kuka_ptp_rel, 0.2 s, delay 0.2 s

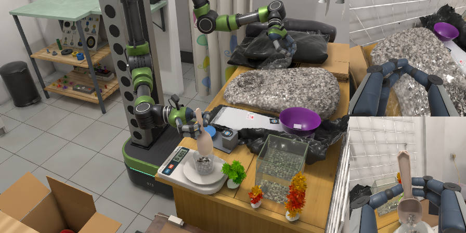R joints 54 0 90 96 -72 -6, 539 -551 909, 92 -38 12, -38 -92 -1, 11, tips 0 -15 128, 12 13 130, -12 13 130. L joints 9 13 93 63 -97 41, 647 137 856, 66 -44 -61, -55 -83 0, 0, tips 0 -2 140, 12 -8 142, -12 -6 150. Torso joints 548. Base. Camera 880 -1224 1504, -44 68 -58, 87 48 -10

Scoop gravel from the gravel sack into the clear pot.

R: PTP_REL {A1 0.14, A2 0.60, A3 -5.16, A4 5.56, A5 -3.47, A6 -9.14}
R: GRIP(0.0)
